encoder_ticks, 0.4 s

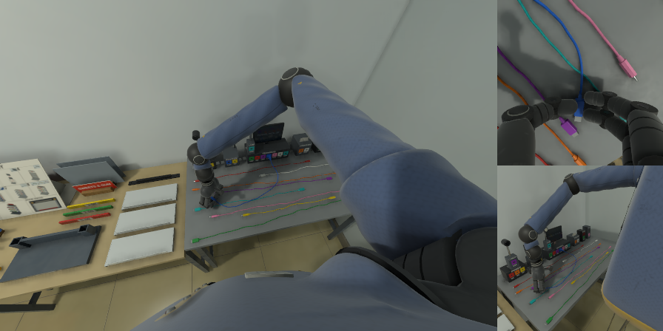R joints 87 8 -121 102 -60 -10 47, 606 77 792, 0 0 -100, -70 71 -1, 9, tips 0 -16 157, 15 15 160, -15 16 160. Torso joints 815. Base. Head -12 50. Camera 131 -19 1626, 62 -13 -77, -21 -98 0
3037,2143,668,3212,1368,1936,2588,9,0,-16,157,15,15,160,-15,16,160,815,0,0,2048,1911,2618

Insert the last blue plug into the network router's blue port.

3033,2145,664,3209,1371,1930,2588,24,0,-29,165,15,18,160,-15,18,160,814,0,0,2048,1911,2618
